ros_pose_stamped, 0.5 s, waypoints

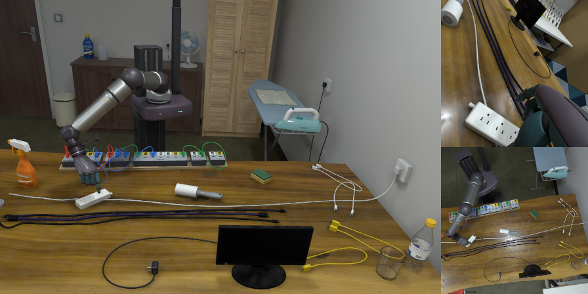R 447 -452 835, 0 0 -100, 95 30 0, 65, tips 15 -8 124, 15 100 125, 6 44 74, -10 40 66, -21 39 60. Base. Camera 1751 -647 1647, -76 48 -43, 51 86 7
pose: {position: {x: 0.4468, y: -0.4519, z: 0.8346}, orientation: {x: -0.591, y: -0.807, z: 0.000, w: 0.000}}
gripper: {position: 0.0646}
thumb: {thumb_x: 0.0152, thumb_y: -0.0077, thumb_z: 0.1239}
index: {index_x: 0.0153, index_y: 0.1002, index_z: 0.1249}
middle: {middle_x: 0.0062, middle_y: 0.0437, middle_z: 0.0741}
ring: {ring_x: -0.0098, ring_y: 0.0400, ring_z: 0.0664}
little: {little_x: -0.0210, little_y: 0.0394, little_z: 0.0596}
base: {forward: 0.0000, left: 0.0000, turn_left: 0.000}

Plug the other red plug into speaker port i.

pose: {position: {x: 0.4468, y: -0.4517, z: 0.7736}, orientation: {x: -0.590, y: -0.808, z: 0.002, w: 0.000}}
gripper: {position: 0.0496}
thumb: {thumb_x: 0.0153, thumb_y: 0.0049, thumb_z: 0.1251}
index: {index_x: 0.0154, index_y: 0.0875, index_z: 0.1259}
middle: {middle_x: 0.0061, middle_y: 0.0438, middle_z: 0.0731}
ring: {ring_x: -0.0098, ring_y: 0.0401, ring_z: 0.0654}
little: {little_x: -0.0209, little_y: 0.0393, little_z: 0.0586}
